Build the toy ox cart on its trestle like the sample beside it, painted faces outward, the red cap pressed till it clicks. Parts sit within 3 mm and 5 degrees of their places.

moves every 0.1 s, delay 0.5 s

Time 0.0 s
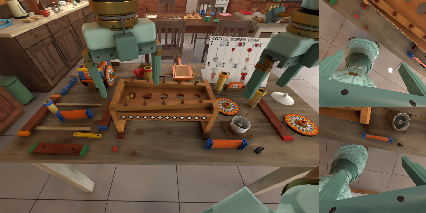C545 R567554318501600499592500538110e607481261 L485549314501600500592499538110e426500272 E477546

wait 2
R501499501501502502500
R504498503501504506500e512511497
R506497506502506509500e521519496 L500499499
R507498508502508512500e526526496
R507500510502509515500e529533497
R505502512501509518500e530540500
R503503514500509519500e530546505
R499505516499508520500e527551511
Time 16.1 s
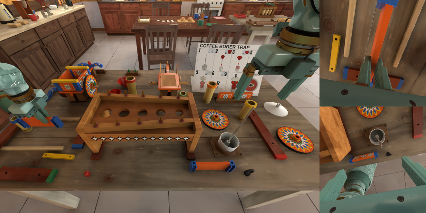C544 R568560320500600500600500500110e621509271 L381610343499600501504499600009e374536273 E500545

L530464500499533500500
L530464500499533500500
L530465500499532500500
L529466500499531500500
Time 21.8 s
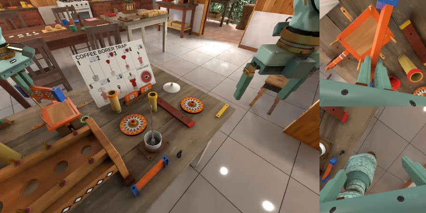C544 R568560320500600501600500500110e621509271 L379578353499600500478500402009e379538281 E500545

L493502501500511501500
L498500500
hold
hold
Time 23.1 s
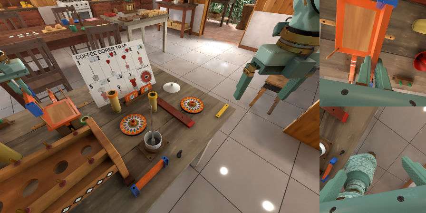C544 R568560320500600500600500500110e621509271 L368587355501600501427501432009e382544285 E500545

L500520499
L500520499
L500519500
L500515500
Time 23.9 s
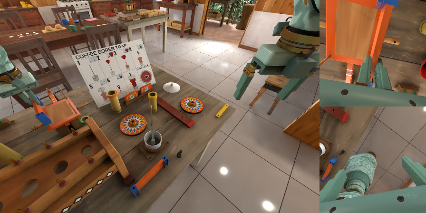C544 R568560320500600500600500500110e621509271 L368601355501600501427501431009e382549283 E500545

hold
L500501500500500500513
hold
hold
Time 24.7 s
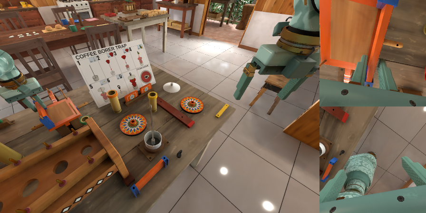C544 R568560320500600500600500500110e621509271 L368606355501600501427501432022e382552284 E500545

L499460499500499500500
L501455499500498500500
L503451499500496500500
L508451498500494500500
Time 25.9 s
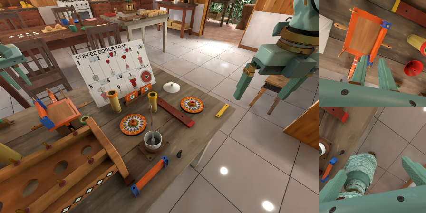C544 R568560320500600500600500500110e621509271 L380572351501600502441502419022e379538281 E500545

L552501483499486499500
L552501482499486499500
L552500482500486499500
L551500483500486499500
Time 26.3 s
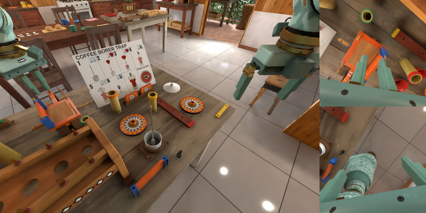C544 R568560320500600500600500500110e621510271 L402572344500600501459501409022e376536277 E500545

L551500483499486499500
L552500483499486499500
L552500482500486499500
L551500482500486499500
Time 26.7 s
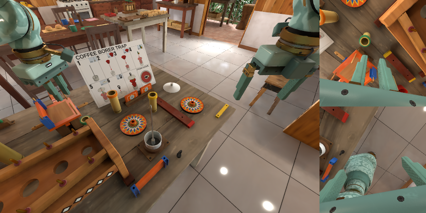C544 R568560320500600500600500500110e621509271 L424572336499600501480501402022e379532279 E500545

L550500483500486499500
L550501483500487499500
L550504483500487499500
L545508485500487499500
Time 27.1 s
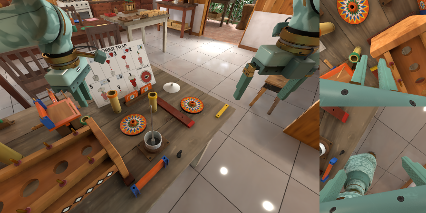C544 R568560320500600500600500500110e621509271 L446572328499600500501500400022e386527286 E500545

L528517490500491499500
L511524496500495499500
L502518499
hold
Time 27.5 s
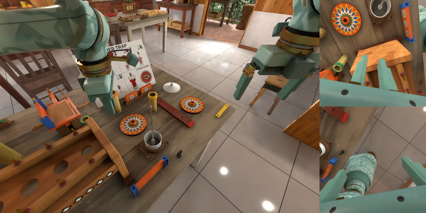C544 R568560320500600500600500500110e621509271 L468573321499600500522501402022e398521295 E500545

L501500499500500499500
L501499499
hold
B498496506
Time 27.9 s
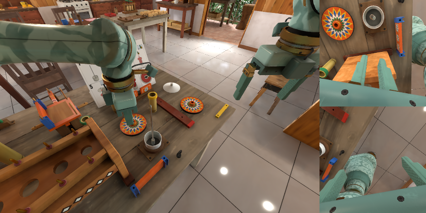C544 R568560320500600500600500500110e621510271 L478581317499600500534500406022e408520300 E500545

B494489515
B491480526
B488473535
B485468543
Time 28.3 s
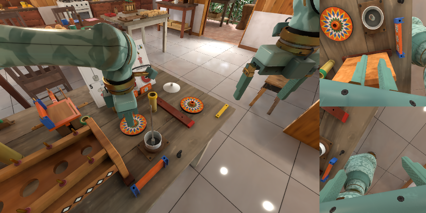C544 R568560320500600501600500500110e621510271 L478581317500600500534500406022e408522301 E500545

B483463549
B482460553
B482459554
B482459553
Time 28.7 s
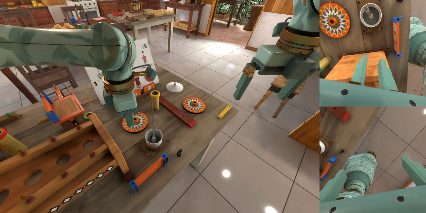C544 R568560320500600500600500500110e621510270 L479581317500600500534500406022e408522303 E500545

B483461551
B485466546
B487471539
B489477530
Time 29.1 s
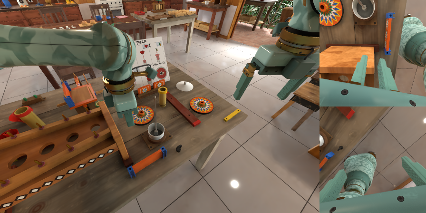C544 R568560320500600500600500500110e620510270 L478581317500600500534500406022e407522304 E500545

B492485520
B496493510
hold
hold
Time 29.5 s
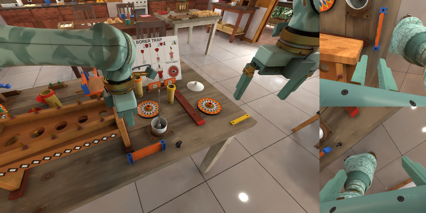C544 R568560320500600501600500500110e620510270 L478581317500600500534500406022e407522303 E500545

hold
hold
hold
hold
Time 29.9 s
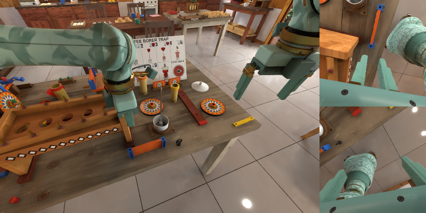C544 R568560320500600501600500500110e621510271 L478581317500600500534500406022e407522301 E500545

L506513494500500500538
L512528487
L515539484
L514546484
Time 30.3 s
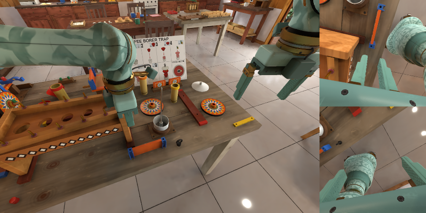C544 R568560320500600500600500500110e621510271 L478581317500600500534500406022e408522301 E500545

L510550489
L505550494
L502543497
L500532499
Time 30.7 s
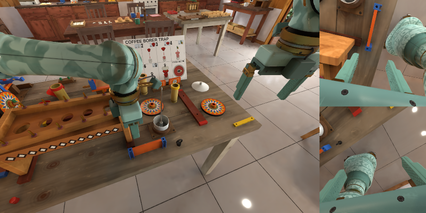C544 R568560320500600500600500500110e621510271 L483592313500600500534500406060e411527304 E500545

L499517500
L500505499
hold
hold
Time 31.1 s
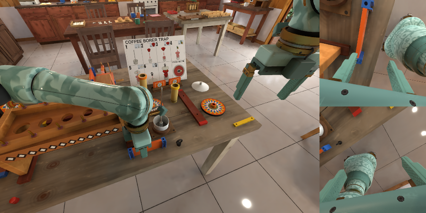C544 R568560320500600500600500500110e621509271 L486613310500600500534500406060e415542306 E500545

L503504510500500500476
L506508521
L507511525
L506514524500500499500
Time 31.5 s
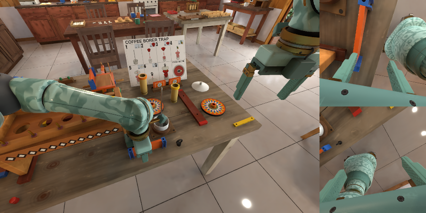C544 R568560320500600501600500500110e621510271 L486618310500600500534500406060e415545306 E500545

L504518515
L502519505
L500516500
L500512499
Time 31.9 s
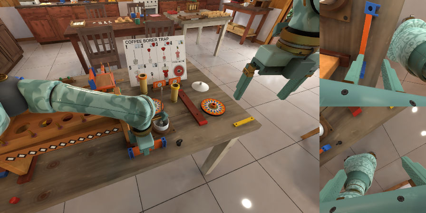C544 R568560320500600500600500500110e621510271 L487621316500600500534500406036e417547307 E500545

L500506500
hold
hold
L500500499500500500464
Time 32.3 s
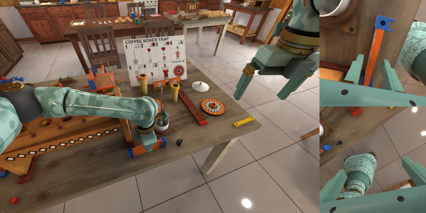C544 R568560320500600500600500500110e621510271 L489628321501600499534499406036e420553307 E500545

hold
hold
hold
hold
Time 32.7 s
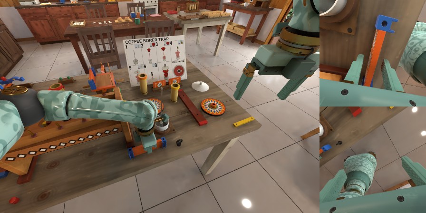C544 R568560320500600500600500500110e621510271 L489631321501600500534499406036e421555307 E500545

hold
L500486500
L500473500
L500469499
L499469499
L499465500500501500500
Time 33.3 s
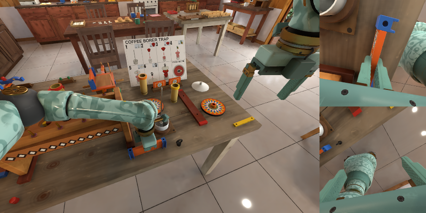C544 R568560320500600500600500500110e621510271 L489631321501600500534499406009e421555307 E500545

L500460500500502500500
L500454500499503500500
L500449500499504500500
L500447500500504500500e498469496
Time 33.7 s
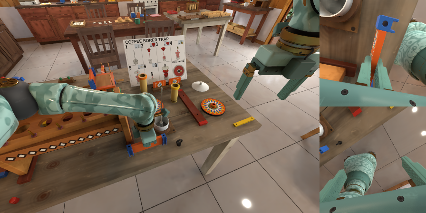C544 R568560320500600500600500500110e621510271 L489622321501600500534500406009e419549307 E500545

L500447500500504500500e499470495
L496448500500505500500
L491450500500506501500
L478456501500508501500
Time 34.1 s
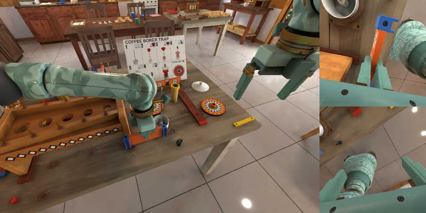C544 R568560320500600500600500500110e621510271 L489604321501600500532499405009e418537307 E500545

L465466502500510500500
L455479503500511500500
L449491503499511501500
L447498503499511501500
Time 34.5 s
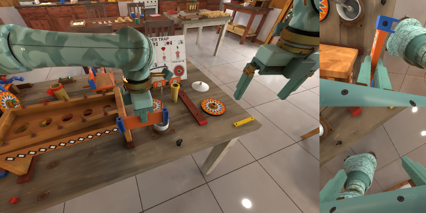C544 R568560320500600500600500500110e621509271 L488581321501600500525499403009e416523304 E500545

L447500503500511501500
L446500503500511501500
L446500502500512501500
L446501503500512501500
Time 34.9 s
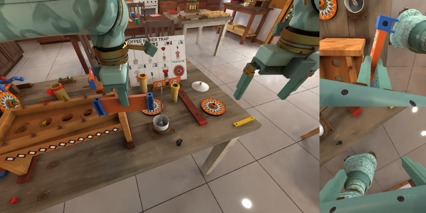C544 R568560320500600500600500500110e621509271 L472565322501600500508500400009e401517295 E500545

L446501503500511501500
L446500503499511501500
L446500503499511501500
L446501503500511501500
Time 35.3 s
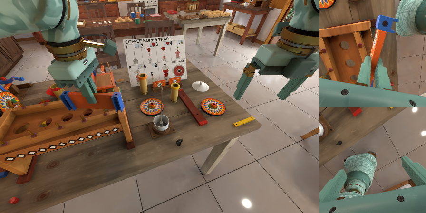C544 R568560320500600500600500500110e621509271 L451565324501600500493500400009e389521287 E500545

L446501503500511501500
L446500503500511501500
L446500503500511501500
L446500503500511501500
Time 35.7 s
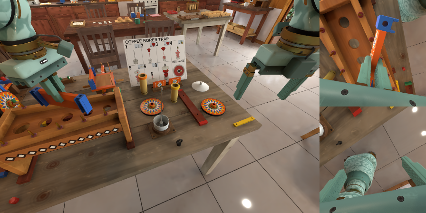C544 R568560320500600500600500500110e621509271 L428564325501600500475500403009e377527276 E500545

L446501503500511501500
L446500503500511501500
L446500502500511501500
L446500502500511501500
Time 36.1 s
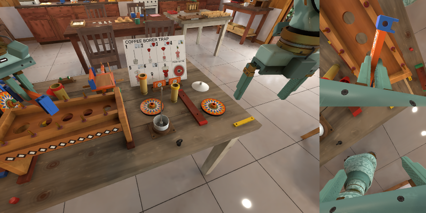C544 R568560320500600500600500500110e621509271 L404564327501600500459500409009e371532266 E500545

L448501503500511501500
L456501503500510501500
L466500502500507501500
L481500500500504502500
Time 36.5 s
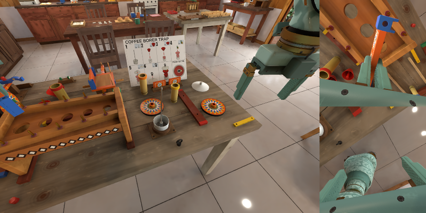C544 R568560320500600501600500500110e621509271 L381564329501600500444500417009e368534262 E500545

hold
hold
L500500500
hold
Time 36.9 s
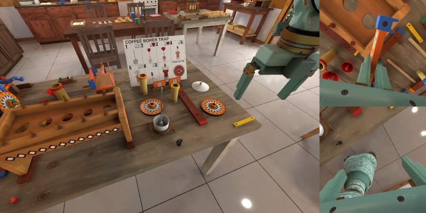C544 R568560320500600501600500500110e621509271 L359564330502600500431501428009e369535263 E500545

B502500498
B504500494
B507500490
B511500487
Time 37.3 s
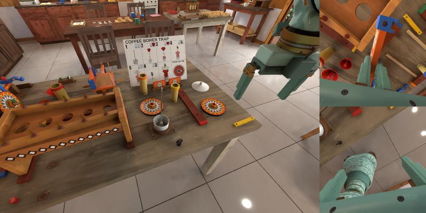C544 R568560320500600501600500500110e621509271 L354564330500600500428500430009e369536264 E500545

B514501484
B516501480
B518500477
B520500475
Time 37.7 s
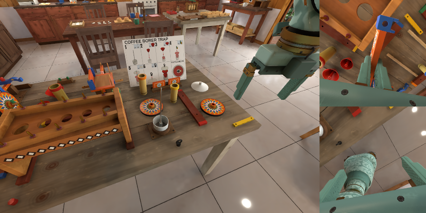C544 R568560320500600501600500500110e621509271 L354564331500600500428500430009e369536265 E500545

B522500472
B524500470
B525500469
B526500468
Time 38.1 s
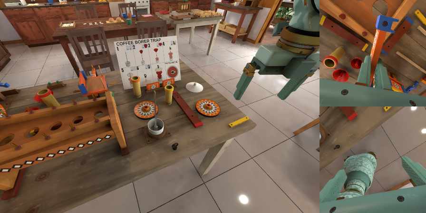C544 R568560320500600500600500500110e621509271 L354564330500600500428500430009e369536264 E500545

B526500467
B526500467
B526500467
B526500468
